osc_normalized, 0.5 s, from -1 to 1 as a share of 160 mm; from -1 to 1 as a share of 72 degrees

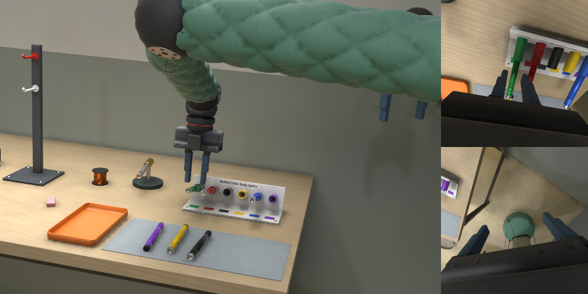R 638 -70 272, 0 0 -100, 0 -100 0, 110. L 853 366 82, -6 5 -100, -66 -75 0, 28. Camera -300 962 509, 84 -48 -26, -48 -88 7

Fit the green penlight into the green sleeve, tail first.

[-0.004, -0.002, 0.002, 0.000, 0.000, 0.000, -1.00, -0.127, 0.107, 0.614, 0.003, 0.002, 0.000, -0.10]
